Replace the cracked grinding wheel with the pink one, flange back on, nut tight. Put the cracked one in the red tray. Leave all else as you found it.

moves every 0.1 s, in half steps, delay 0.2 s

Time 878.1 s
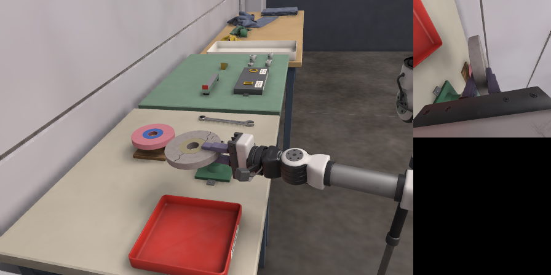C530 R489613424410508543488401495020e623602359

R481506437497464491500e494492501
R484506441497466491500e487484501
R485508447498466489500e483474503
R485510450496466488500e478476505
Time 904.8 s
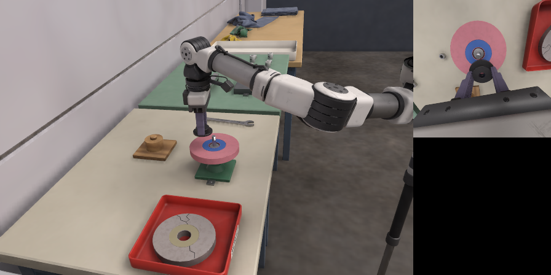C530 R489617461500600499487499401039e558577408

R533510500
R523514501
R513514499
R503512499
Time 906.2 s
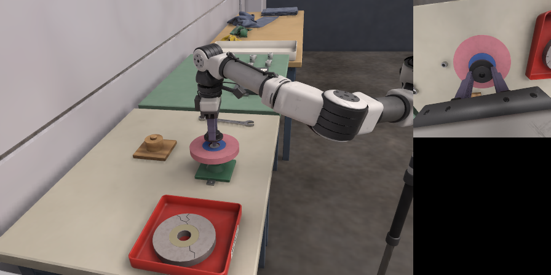C530 R496622461500600500487500401039e562580401

R499526502
R499524502
R499518502e502504497
R499510502
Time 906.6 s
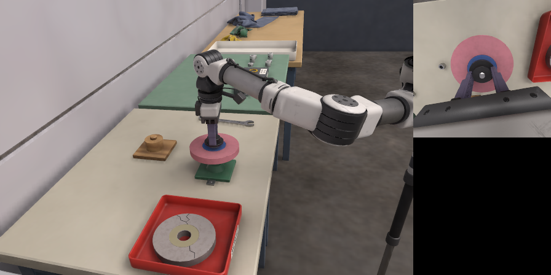C530 R496626461500600500487500401039e561582400

hold
hold
R499502502500500500513
hold
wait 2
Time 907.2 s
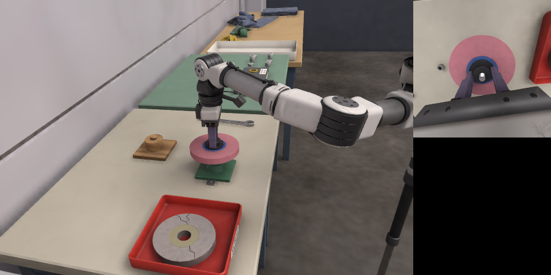C530 R496628461500600500487500401039e562582400

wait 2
R500494500
R500484500500498500484
R501468503500492500500
R501456506500484500500
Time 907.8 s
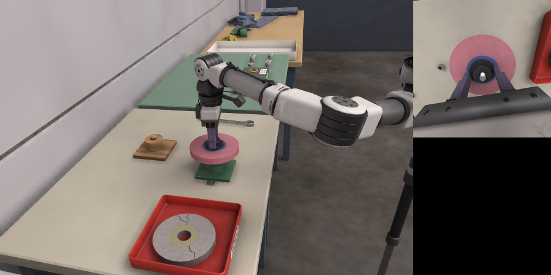C530 R496628461500600500487500401052e561582400

R502452516500470500500
R506456528500456500500e497468519
R507466543500444500500e495466526
R511478555500436500500
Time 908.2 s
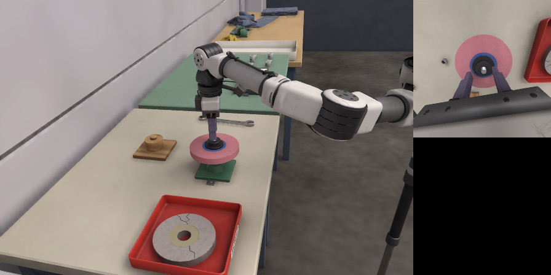C530 R496620463500600500498500400037e561579402

R511492570502432501500
R513506578502430501500
R515524582500432500500e481494543
R514540581500432500500e480498544
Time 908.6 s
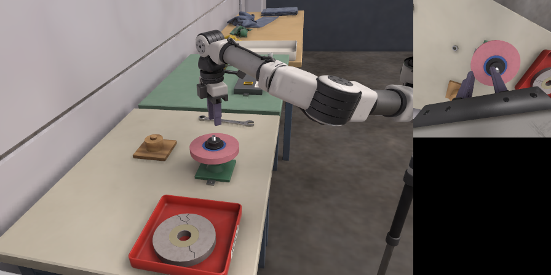C530 R498615475499600500545501411036e558573410

R512558573500432500500
R510572564503434499500
R509582549503438499500
R506584535502446501500e486528517
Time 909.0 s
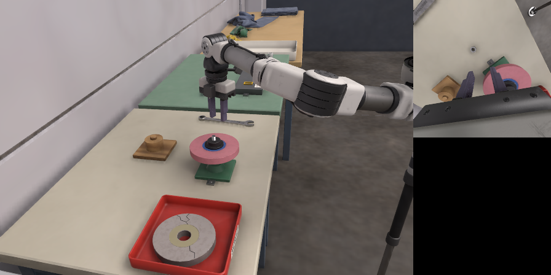C530 R501622489499600500578500437036e555574417

R503566521500460500500
R502544511500474500500
R501520506
hold
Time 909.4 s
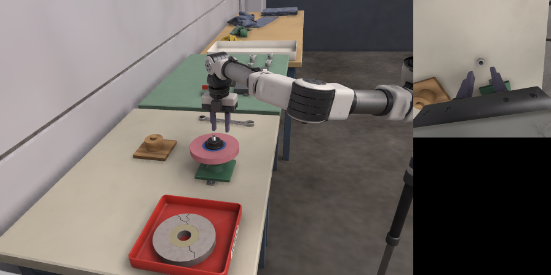C530 R502639497500600500596500472036e552580421

hold
hold
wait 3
R498518499
R497538501
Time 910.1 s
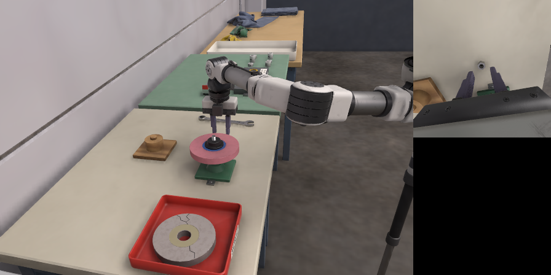C530 R503641498500600500597500475036e552581421

R497552501
R499550502
R499540502
R500530500e498506503
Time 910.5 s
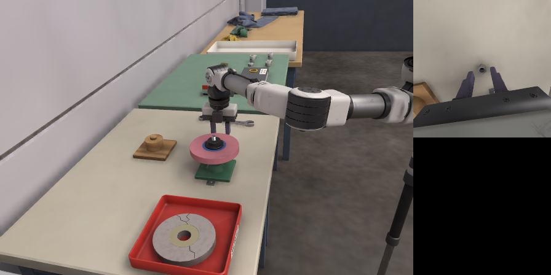C530 R502648498500600500597500474036e551584421

R500520500e500502500
R500510500
R500508500
hold
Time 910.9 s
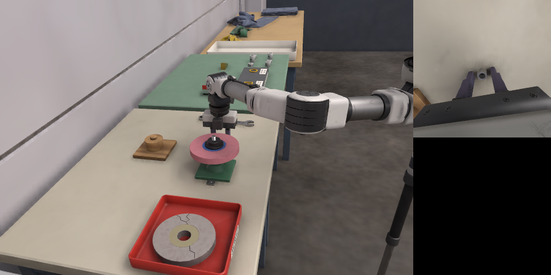C530 R502653498500600500597500474036e551587421

R500508500500502500464
hold
hold
hold
hold
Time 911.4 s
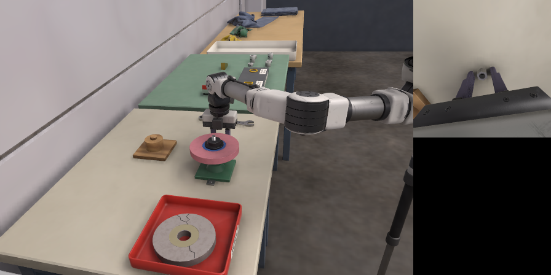C530 R502653498500600500596500474036e551587421

hold
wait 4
R497498501
R497486501
R497460498500496500500
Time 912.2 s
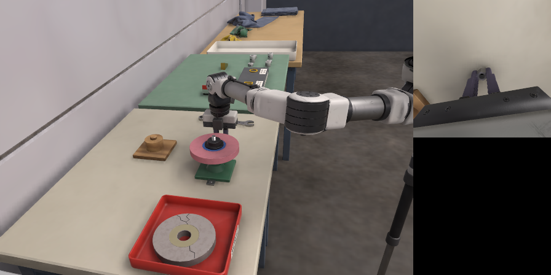C530 R503653498500600500596500473018e551587421

R498432492500494500500
R499412483500492500500e511454491
R498406474500492500500e516446487
R497404462500490500500
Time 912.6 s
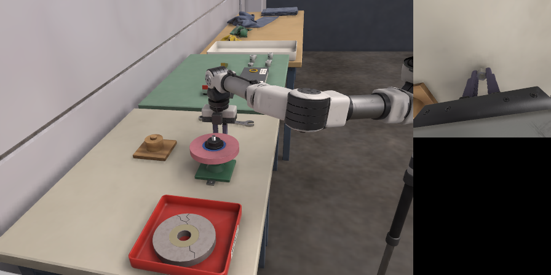C530 R502646497500600500597500476018e551584421

R496410452500488500500
R493420438500486500500
R491430427500486500500
R490444417500486500500e531468456
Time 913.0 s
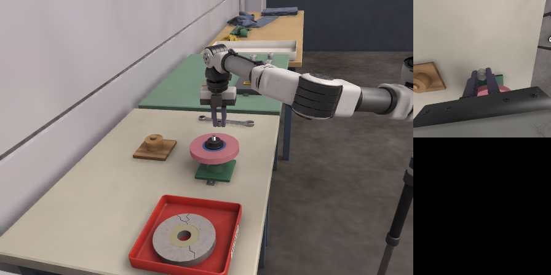C530 R501627490499600500598501482018e555574417

R490458410498484499500
R489474401498482499500
R489490401500480500500
R490508414500480500500
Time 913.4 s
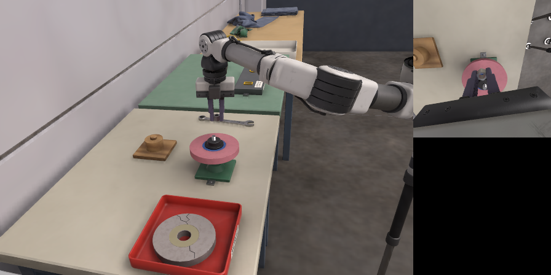C530 R499615472499600500600501494018e562568406

R491520437500482500500e519506467
R496518466500488500500
R499510487
R500502500
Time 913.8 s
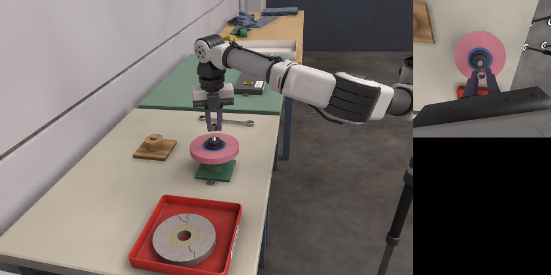C530 R497616457499600500600501506018e566569399

hold
hold
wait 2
R500502507
R498506513
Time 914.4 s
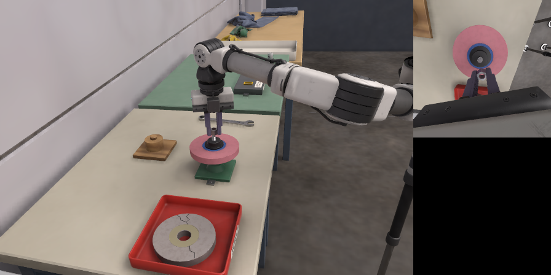C530 R497617455499600500600501508018e567570398

R497512522
R497518527501500498500
R497520522
R498518511
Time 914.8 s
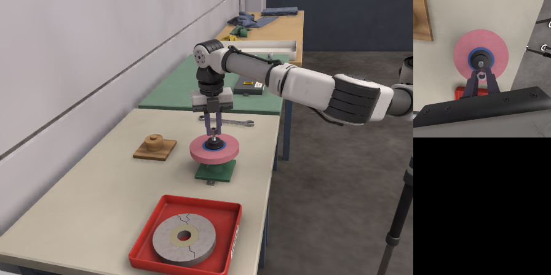C530 R496619459500600501600500508018e565571400

R499514502
R500514500
R500512500
R500512500
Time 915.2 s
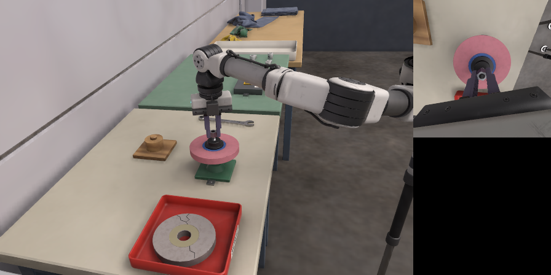C530 R496622461500600501600500508018e564572401

R500508500
hold
hold
R499508502500548500500e498508499
R499508502500596500500e498510499
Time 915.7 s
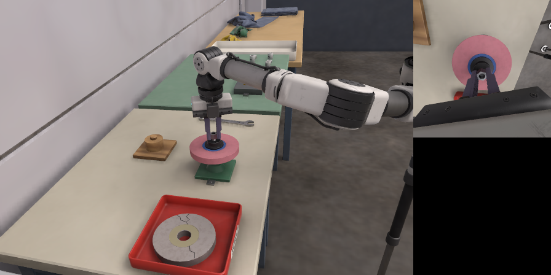C530 R496623461500600501600500508018e564573400

R500508500500624500500e497516498
R500508500500626500500e495524497
R500508500502626501500e496524495
R500508500502626501500e495522497
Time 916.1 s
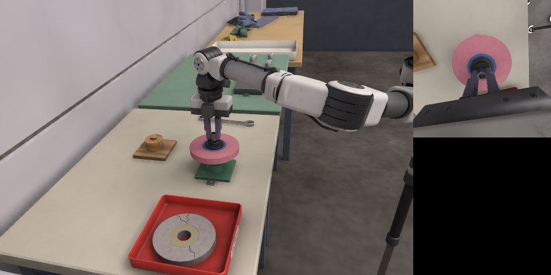C530 R496623461500600501585500448018e563576400

R500508500500628500500e498520496
R501508498500628500500e498520496
R501508498500628500500e497520498
R501508498500626500500e497520498
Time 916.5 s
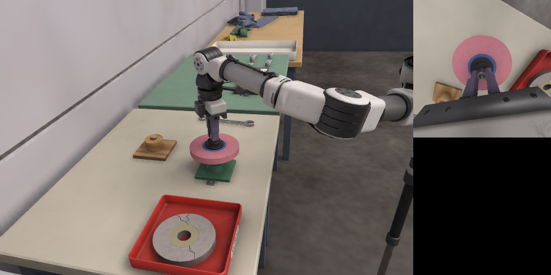C530 R496623461500600501515501401018e562579400

R501508498502626501500e497516498
R501508498502628501500e502514494
R502508497502628501500e502514494
R501508496500626500500e501516496
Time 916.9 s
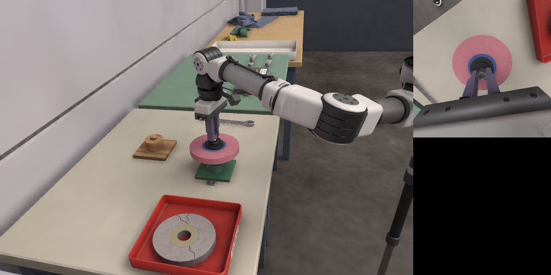C530 R496623461500600501443501418018e561581400

R501508496500626500500e499516497
R501508496499626502500e496516499
R499508497499628502500e499514497
R499508497499628502500e506490494
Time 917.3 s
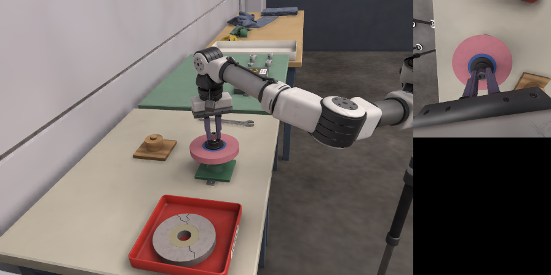C530 R496624461500600501400500491018e561583400

R498508496499626502500e504486498
R498508496499626502500e501498498
R498508496499626502500e498510499
R498508496501628503500e499510497
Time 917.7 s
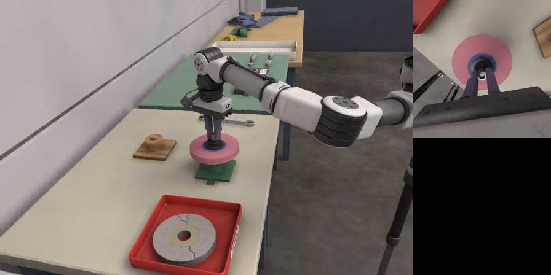C530 R496624461500600501429500571018e561583400

R498508496501628503500e501510496
R497506498502618501500e498512499
R497506498500578500500
hold
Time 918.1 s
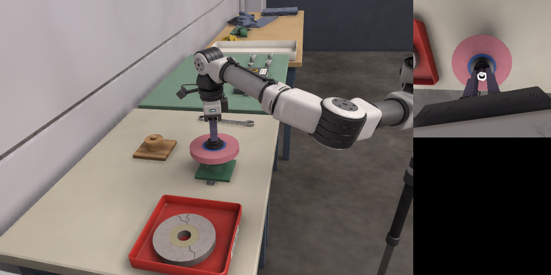C530 R496624461500600501509499600018e561584400

hold
hold
R498506499500502500511
hold
hold
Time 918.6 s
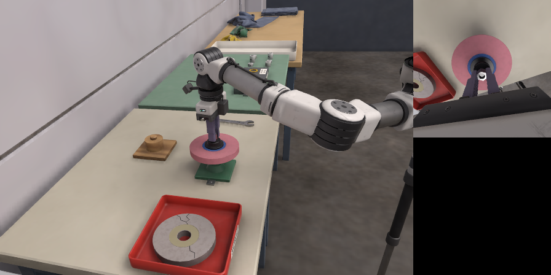C530 R496624461501600501542499591018e561585400

hold
R498506499
hold
R500500500500474500500
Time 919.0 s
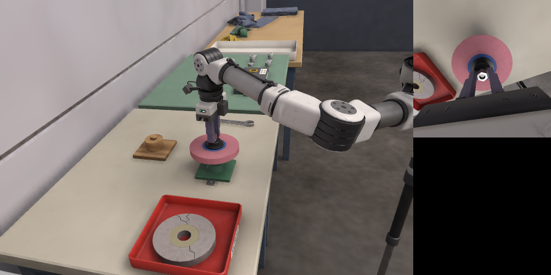C530 R496624461501600501543499590029e561585400

R500500500500426500500e501496498
R500500500500390500500e505488496
R500498500500376500500
R500498500500374500500e503488499
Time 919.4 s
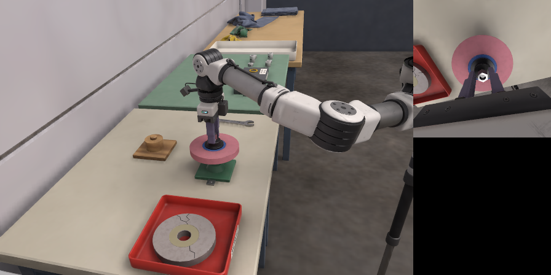C530 R496625461501600501523499597029e561585400

R500498500500374500500
R500498500500374500500e503486499
R500498500501374498500
R500498500499374497500e503482502
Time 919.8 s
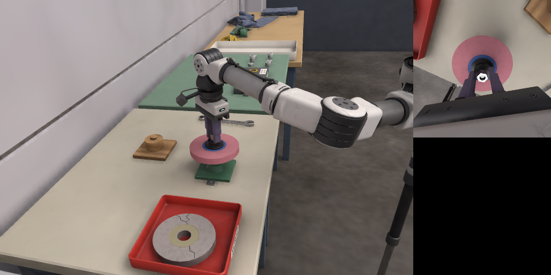C530 R496624461500600501440499580029e561583400

R500500500498376499500
R500498500500376500500e504480501
R500498500500374500500
R498498499500374500500e504482501
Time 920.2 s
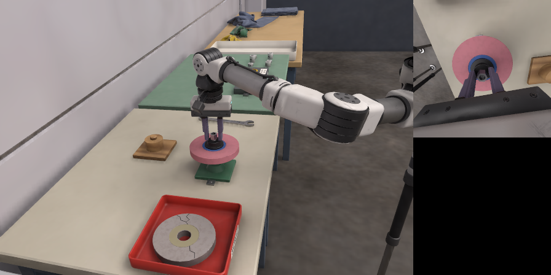C530 R496624461500600501400500506029e562580400

R499500502501374498500
R500500500501374498500e504480501
R501498498501374498500
R500498500498374499500e507472504
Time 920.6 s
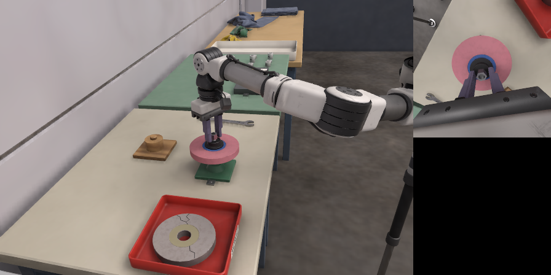C530 R496624461500600501431501428029e563577400

R500500500498374499500
R499498502500376500500e507476504
R500498500500376500500
R500498500501374498500e507476504
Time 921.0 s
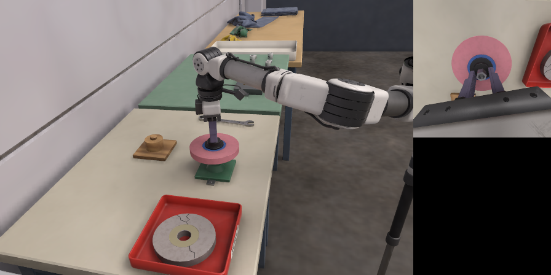C530 R496624461500600500512500401029e564572401

R500500500501374498500
R500498500500374500500e500498500
R500498500500374500500
R500500500500400500471
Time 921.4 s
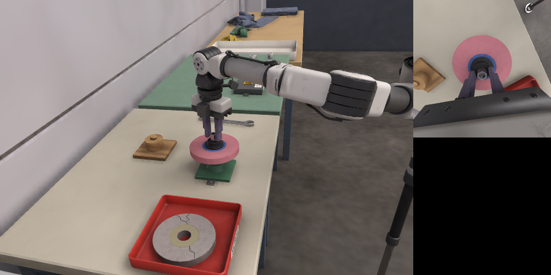C530 R496623461501600501583500445029e565568402

R500500500500446500500
hold
hold
hold
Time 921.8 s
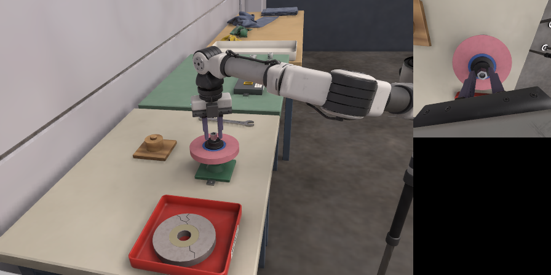C530 R496623461500600501600500509029e565568401

R500500500
hold
hold
R500500500500526500500
R500500500500572500500e497510498
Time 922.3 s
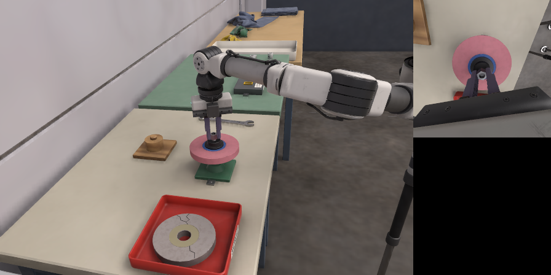C530 R496623461500600501600500509018e565568401

R500500500500610500500
R500500500500624500500e495520497
R500500500500626500500
R500500500502626501500e494520498
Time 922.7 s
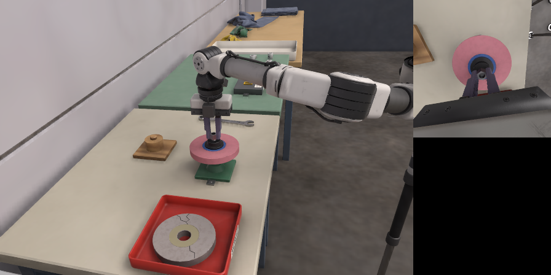C530 R496623461500600501590500457018e564571401

R500500500502626501500
R500500500501626503500e498516496
R501500498502626501500
R501500498502624501500e498516496
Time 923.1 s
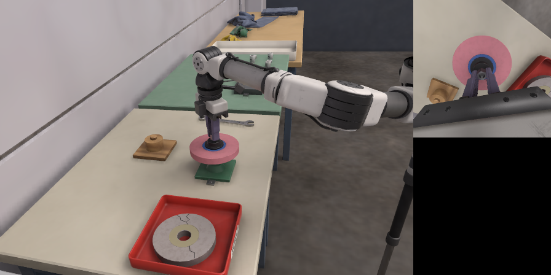C530 R496623461501600501535500407018e563575401

R501500498502624501500
R501500498502626501500e497514498
R501500498502626501500
R499500497502626501500e499512497
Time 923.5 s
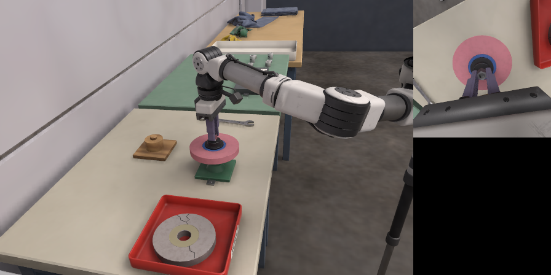C530 R496623461501600501452501412018e562578400

R499500497502626501500
R499500497501626503500e501512496
R499500497501624503500
R499500497501624503500e499508497
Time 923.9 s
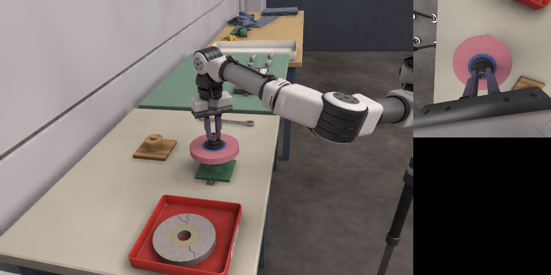C530 R496623461501600501402501481018e562581400

R499500497500626500500
R499500497501626503500e498510499
R499500497501626503500e502496497
R499500497502626501500e508480496
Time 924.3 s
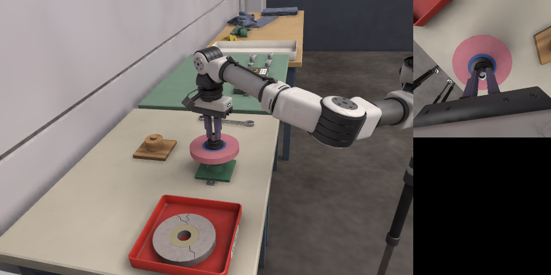C530 R496623461501600501422500563018e561583400

R499500497502626501500
R499500497501624503500e502502497
R498500499501598503500
R498500499502554501500
